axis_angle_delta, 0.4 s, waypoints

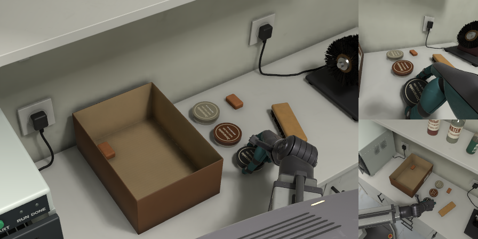R 557 -359 19, 38 31 -87, 63 -78 0, 72, tips 15 3 122, 24 90 122, 6 89 123, -8 32 78, -19 33 70. Camera -147 343 1096, 59 -40 -70, -54 -84 2

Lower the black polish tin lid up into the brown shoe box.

position: 0.0 -0.1 1.0; rotation: -0.80 0.01 0.60 0.7; gripper: 5.6; thumb: 0.1 1.9 -0.1; index: -0.1 -1.3 0.1; middle: 0.0 -0.7 0.0; ring: 0.0 -0.2 -0.6; little: 0.3 -0.1 -0.6
